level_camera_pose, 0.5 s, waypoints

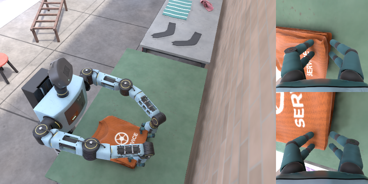R 39 1279 513, -28 95 10, 90 30 -33, 38, tips 19 -28 131, 19 27 131, -19 27 131, -19 -29 131. L 112 1280 712, -29 95 10, 89 30 -33, 39, tips 19 27 131, 19 -28 131, -19 -29 131, -19 28 131. Base. Camera 1366, 3 76 64, 100 -4 0
R510820378472595510590530467038t500500500i500500500m500500500r500500500 L528820428471595510589530467039t500500500i500500500m500500500r500500500 B500500500

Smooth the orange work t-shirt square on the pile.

R514820377479597508592522467036t500502500i500499500m500499500r500502500 L532820426478597508591523466036i500501500m500502500r500499500
